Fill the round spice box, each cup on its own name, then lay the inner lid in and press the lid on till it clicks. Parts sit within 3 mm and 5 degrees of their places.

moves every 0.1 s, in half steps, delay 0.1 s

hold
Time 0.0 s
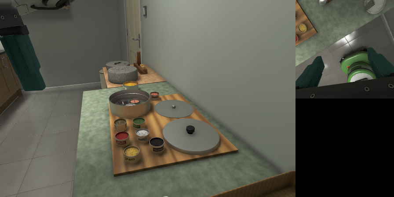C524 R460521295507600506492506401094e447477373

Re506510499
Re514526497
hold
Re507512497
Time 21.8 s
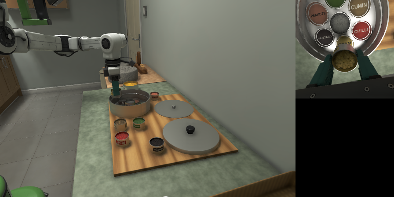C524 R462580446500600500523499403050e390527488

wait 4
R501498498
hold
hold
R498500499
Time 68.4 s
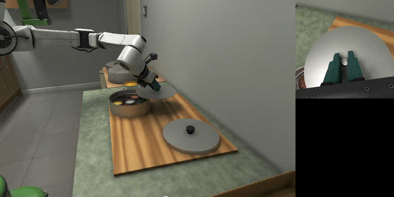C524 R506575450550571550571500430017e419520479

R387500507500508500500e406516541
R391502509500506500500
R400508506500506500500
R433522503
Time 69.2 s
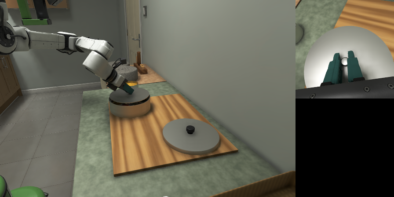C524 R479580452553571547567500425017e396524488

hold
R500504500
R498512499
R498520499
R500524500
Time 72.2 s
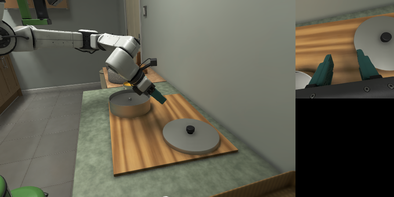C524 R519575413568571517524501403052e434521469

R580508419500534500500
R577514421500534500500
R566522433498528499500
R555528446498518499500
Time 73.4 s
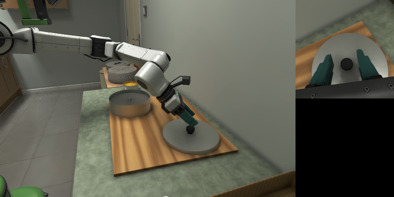C524 R543586389570571496494500400052e448527453

R500548500
R501540503501500498488
R500528500
R500516500
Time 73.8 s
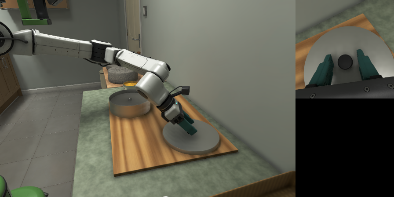C524 R543595389570571496494500400052e448532451

R499506502
R499502502
hold
R498500499500500500481
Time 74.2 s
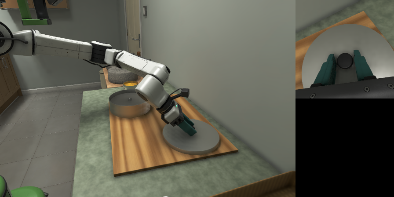C524 R543596389570571496494500400040e448532451

hold
hold
hold
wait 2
R499480502
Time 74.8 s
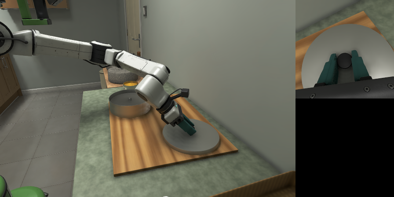C524 R543596389570571496494500400031e448532451

R495460504
R483440518
R466436533
R448442549
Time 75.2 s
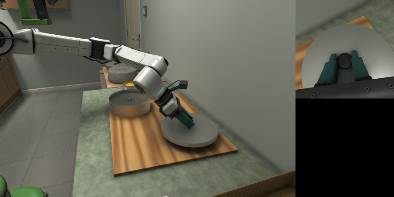C524 R539585393570571496494501400031e445526457

R436456560
R427468569
R424478574
R423484576
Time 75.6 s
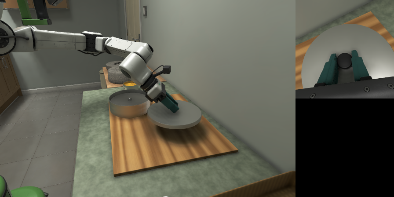C524 R524578407571571496494501400031e430521472

R420488577
R420490577e393518556
R421488575e387522550
R421488575e389504541
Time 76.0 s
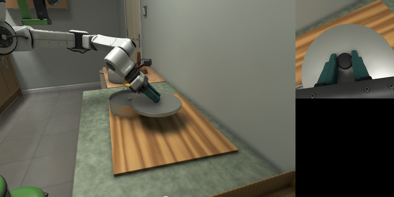C524 R508576423570571496494500400031e408523484

R421486575e386494534
R423490576e379504527
R423494576e375510518
R426498571e381506509
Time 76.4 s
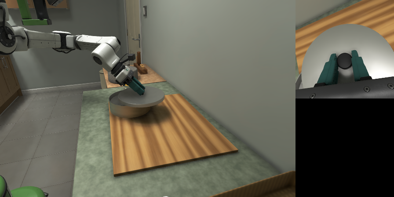C524 R491574439570571496494500400031e383523490

R433502564e395498502
R452512547
R471518529
R487514513
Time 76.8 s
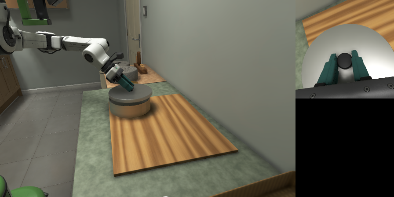C524 R480576449571571496494500400031e366523490

hold
R500500500
hold
hold
R500510500
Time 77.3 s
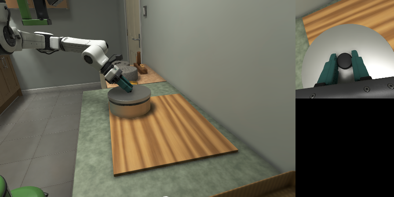C524 R480577450570571496494500400031e366523490

R498522499
R498524499
R500520500
R500516500
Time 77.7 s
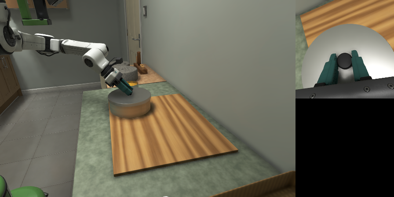C524 R480581450570571496494500400031e365526489

R500514500
R499514502
R499520502499500502500
R500526500
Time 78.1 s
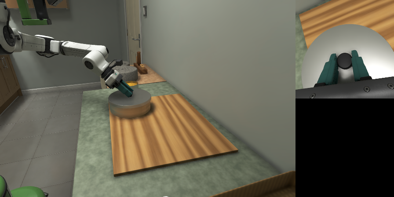C524 R480583450571570496494500400031e365527489

R500532500
R500534500
R500536500
hold
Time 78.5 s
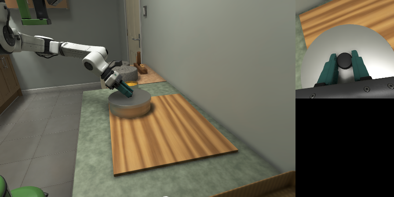C524 R480583450572569496494500400031e364528489

hold
R500524500500500507508e508512498
R500512500
R500504500
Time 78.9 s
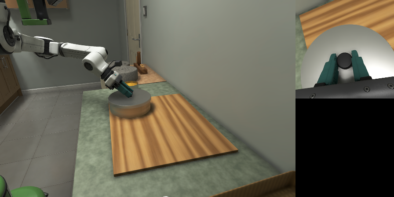C524 R480583450572569496494500400031e364529488

R500500500
R500496500501500503508
R500492500
R500488500
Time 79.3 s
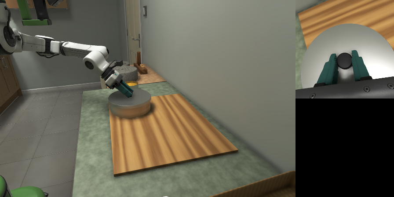C524 R480583450570571496494500400032e365527489

R500486500500500500508
R500488500500500500508
hold
hold
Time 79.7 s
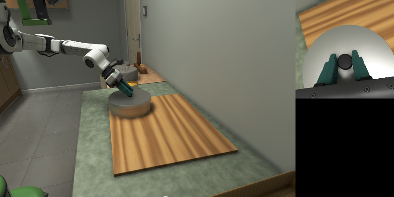C524 R480582450570572496494500400032e366526489

hold
R498498499501500498516
hold
hold
hold
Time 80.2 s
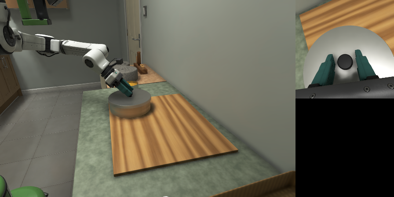C524 R480581450570571496494500400048e366526489

R497492501500500500540
R494476501500500500540
R492454502500500500538
R488434499
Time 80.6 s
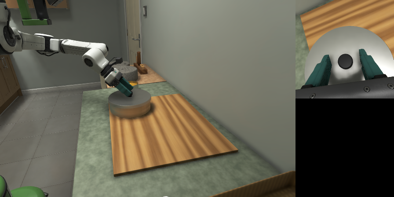C524 R479578450570571496494500400070e364522490

R486422500e484462502
R486420500e481476499
R487430501e485488497
R493448500
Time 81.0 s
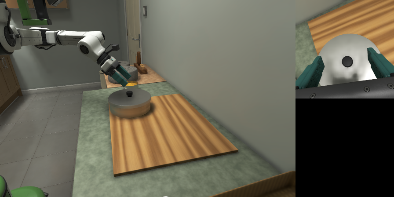C524 R476562450570571496494500400094e361516490

R496470499
R498486499
hold
R500500500
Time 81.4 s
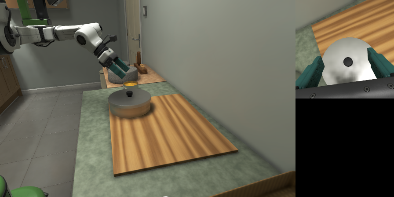C524 R475556450570571496494500400094e360514490

hold
hold
hold
hold
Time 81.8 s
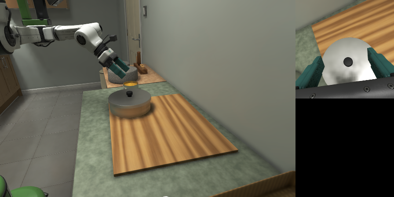C524 R475556450570571496494500400094e360514490

R500500500
hold
hold
hold
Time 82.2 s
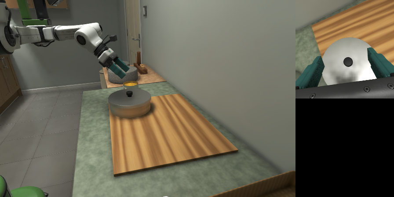C524 R475556450570571496494500400094e360514490

done
